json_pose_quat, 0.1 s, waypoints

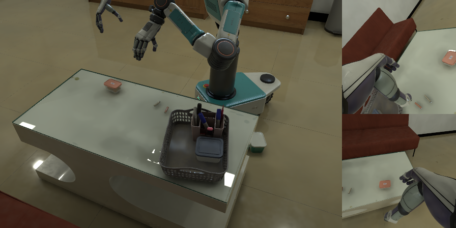R 615 -148 717, -32 47 -82, 95 18 -26, 93, tips 15 -10 122, 21 103 119, 4 105 123, -13 105 119, -28 102 98. L 544 211 723, -1 0 -100, -96 -29 1, 81, tips 15 0 122, 21 -96 121, 4 -96 123, -12 -97 120, -28 -94 102. Camera 853 1325 1347, -27 -71 -65, -93 37 -2
{"right": {"position": [0.615, -0.148, 0.717], "rotation": [0.289, -0.636, -0.712, -0.074], "gripper": 0.093, "thumb": [0.015, -0.010, 0.122], "index": [0.021, 0.103, 0.119], "middle": [0.004, 0.105, 0.123], "ring": [-0.013, 0.105, 0.119], "little": [-0.028, 0.102, 0.098]}, "left": {"position": [0.544, 0.211, 0.723], "rotation": [0.002, 0.804, -0.595, -0.004], "gripper": 0.081, "thumb": [0.015, 0.000, 0.122], "index": [0.021, -0.096, 0.121], "middle": [0.004, -0.096, 0.123], "ring": [-0.012, -0.097, 0.120], "little": [-0.028, -0.094, 0.102]}}

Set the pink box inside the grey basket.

{"right": {"position": [0.613, -0.191, 0.722], "rotation": [0.360, -0.608, -0.702, -0.091]}, "left": {"position": [0.585, 0.151, 0.704], "rotation": [0.002, 0.815, -0.580, -0.002], "gripper": 0.080, "index": [0.021, -0.097, 0.120], "little": [-0.028, -0.096, 0.102]}}
